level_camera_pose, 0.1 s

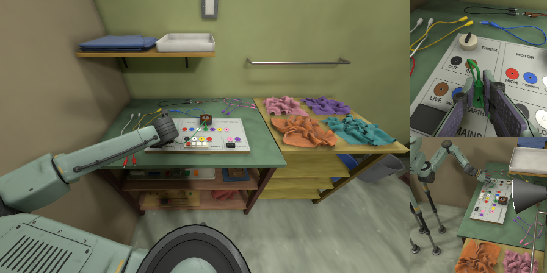R -172 440 506, -19 65 73, 97 0 25, 13. Base. Camera 511, 0 69 73, 100 0 0
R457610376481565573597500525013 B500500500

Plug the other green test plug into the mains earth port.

R457610376481565574597500525012
